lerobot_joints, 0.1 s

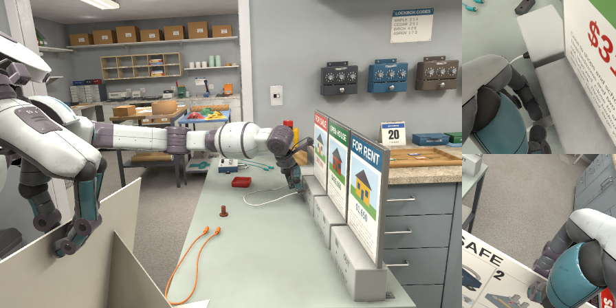R joints 1 85 64 128 87 -99 42, 491 -472 330, -13 1 -99, 98 -17 -13, 0, tips 23 44 152, 29 61 154, 7 61 153. L joints 102 39 -69 71 47 -95 124, 937 359 34, 26 -24 -93, 1 -97 25, 1, tips 25 -42 133, 29 -71 136, 9 -56 78. Torso joints 401. Base. Camera 707 -830 517, -2 97 -25, 100 1 -5
{"right_j1.pos": 1.3, "right_j2.pos": 85.2, "right_j3.pos": 63.6, "right_j4.pos": 128.1, "right_j5.pos": 87.0, "right_j6.pos": -99.0, "right_j7.pos": 41.8, "right_grip.pos": 0, "right_thumb_x.pos": 22.6, "right_thumb_y.pos": 44.1, "right_thumb_z.pos": 152.0, "right_index_x.pos": 29.4, "right_index_y.pos": 61.0, "right_index_z.pos": 153.6, "right_middle_x.pos": 7.3, "right_middle_y.pos": 61.3, "right_middle_z.pos": 153.0, "left_j1.pos": 101.9, "left_j2.pos": 38.8, "left_j3.pos": -68.8, "left_j4.pos": 71.4, "left_j5.pos": 47.5, "left_j6.pos": -94.6, "left_j7.pos": 124.3, "left_grip.pos": 1, "left_thumb_x.pos": 25.1, "left_thumb_y.pos": -42.1, "left_thumb_z.pos": 132.6, "left_index_x.pos": 28.7, "left_index_y.pos": -70.9, "left_index_z.pos": 135.9, "left_middle_x.pos": 8.6, "left_middle_y.pos": -56.2, "left_middle_z.pos": 78.4, "t1.pos": 401.0, "forward.pos": 0.0, "left.pos": 0.0, "turn_left.pos": 0.0}

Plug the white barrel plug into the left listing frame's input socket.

{"right_j1.pos": 1.3, "right_j2.pos": 85.4, "right_j3.pos": 63.6, "right_j4.pos": 128.0, "right_j5.pos": 87.1, "right_j6.pos": -99.1, "right_j7.pos": 41.9, "right_grip.pos": 0, "right_thumb_x.pos": 28.3, "right_thumb_y.pos": 74.7, "right_thumb_z.pos": 138.1, "right_index_x.pos": 28.6, "right_index_y.pos": 40.7, "right_index_z.pos": 143.4, "right_middle_x.pos": 7.2, "right_middle_y.pos": 52.5, "right_middle_z.pos": 147.7, "left_j1.pos": 102.1, "left_j2.pos": 39.5, "left_j3.pos": -68.5, "left_j4.pos": 72.4, "left_j5.pos": 47.7, "left_j6.pos": -95.2, "left_j7.pos": 124.0, "left_grip.pos": 7, "left_thumb_x.pos": 25.2, "left_thumb_y.pos": -35.5, "left_thumb_z.pos": 132.7, "left_index_x.pos": 27.1, "left_index_y.pos": -78.8, "left_index_z.pos": 134.8, "left_middle_x.pos": 8.6, "left_middle_y.pos": -55.7, "left_middle_z.pos": 81.9, "t1.pos": 401.0, "forward.pos": 0.0, "left.pos": 0.0, "turn_left.pos": 0.0}
